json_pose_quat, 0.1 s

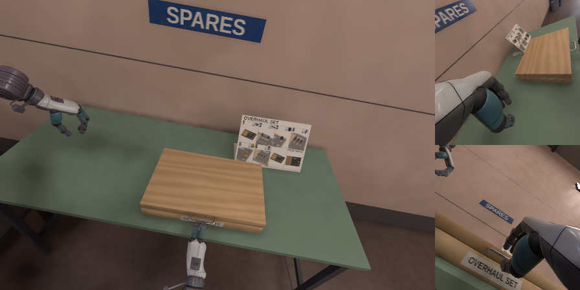R 646 -384 85, 84 40 -37, 33 16 93, 25, tips 21 35 153, 30 80 155, 6 81 155. L 592 229 322, -1 0 -100, -94 34 1, 25, tips 22 -35 153, 30 -81 155, 6 -81 154. Base. Camera 296 -562 928, 67 31 -67, 52 -84 13
{"right": {"position": [0.646, -0.384, 0.085], "rotation": [0.300, 0.443, 0.698, 0.476], "gripper": 0.025, "thumb": [0.021, 0.035, 0.153], "index": [0.030, 0.080, 0.155], "middle": [0.006, 0.081, 0.155]}, "left": {"position": [0.592, 0.229, 0.322], "rotation": [0.004, 0.576, -0.817, -0.003], "gripper": 0.025, "thumb": [0.022, -0.035, 0.153], "index": [0.030, -0.081, 0.155], "middle": [0.006, -0.081, 0.154]}, "base": [0.000, 0.000, 0.000]}

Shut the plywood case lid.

{"right": {"position": [0.643, -0.385, 0.087], "rotation": [0.300, 0.443, 0.699, 0.474], "thumb": [0.021, 0.034, 0.153], "index": [0.030, 0.081, 0.155]}, "left": {"gripper": 0.026, "thumb": [0.022, -0.034, 0.153], "index": [0.029, -0.082, 0.155]}}
